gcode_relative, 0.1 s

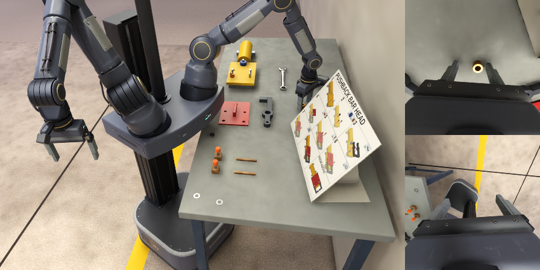R 98 -450 1075, 0 0 -100, -76 -65 0, 110. L 390 491 838, 0 0 -100, -9 -100 0, 65. Base. Camera 855 -690 1712, -52 55 -65, 76 65 -7

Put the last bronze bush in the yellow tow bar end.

G4 P0
